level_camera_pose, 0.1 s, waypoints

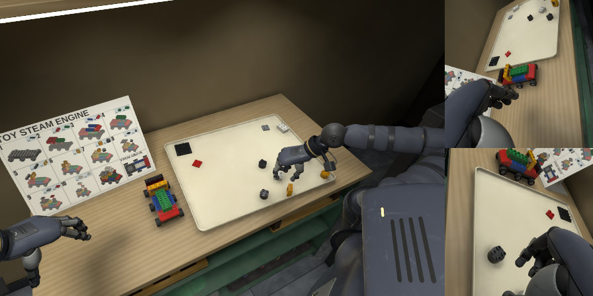R 227 716 580, -1 100 0, -99 -1 13, 21, tips 15 21 124, 15 72 125, 6 43 74, -10 40 66, -21 39 60. L -324 563 238, 0 100 0, -53 0 -85, 96, tips 15 12 123, 21 -106 124, 4 -106 125, -13 -107 122, -28 -104 102. Base. Camera 818, 1 71 71, 100 -2 0
R557679395499600500401499513021t500500500i500500500m500500500r500500500l500500500 L419641309500600500447500415096t500500500i500500500m500500500r500500500l500500500 B500500500

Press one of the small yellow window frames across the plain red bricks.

R564682396500600500401500517021i500501500m500500499l501499499
